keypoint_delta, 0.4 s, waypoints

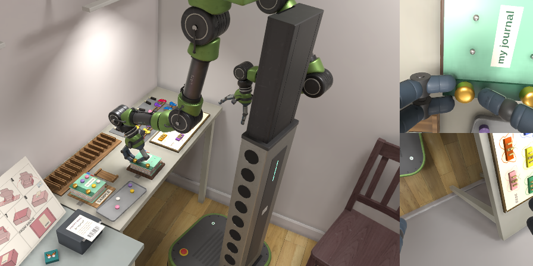R 241 990 1548, -32 91 25, -71 -41 57, 126, tips 0 -75 146, 12 74 147, -12 74 147. L -203 1126 1287, 0 100 0, 90 0 -43, 21, tips 0 20 129, 12 -19 131, -12 -18 131. Base. Camera 1179, 5 59 81, 100 -8 0

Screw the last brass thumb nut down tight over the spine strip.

R500500501501499498501501499 L500500500494500503505500496t500495500i500505500m500505500 B500500500
